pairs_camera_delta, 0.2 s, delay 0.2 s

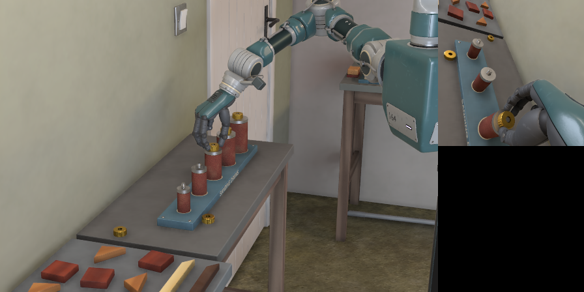R -15 -7 1902, 0 94 33, -88 16 -44, 26, tips 15 25 124, 24 66 125, 6 66 126, -10 40 66, -22 39 60. Base. Camera 752, 0 -94 -34

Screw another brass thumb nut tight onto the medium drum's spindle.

position x=+1 y=+1 z=+1 rotation rx=+0.4 ry=+14.3 rz=+4.7 grip=-18 thumb thumb_x=+2 thumb_y=+19 thumb_z=-5 index index_x=-1 index_y=-7 index_z=-2 middle middle_x=+0 middle_y=-10 middle_z=-4 ring ring_x=+0 ring_y=+0 ring_z=-2 little little_x=+1 little_y=+0 little_z=-2 | base forward=+0 left=+0 turn_left=+0.0
